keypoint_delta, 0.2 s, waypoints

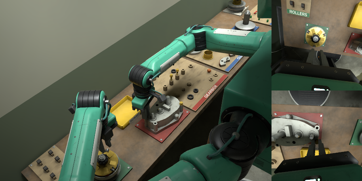R -40 799 726, 0 100 0, -49 0 -87, 12. L -176 705 512, 0 100 1, 66 0 75, 19. Base. Camera 880, -7 67 74, 99 10 0

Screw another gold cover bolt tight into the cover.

R500500501501500482497500517 L500500501500500499500500499 B500500500
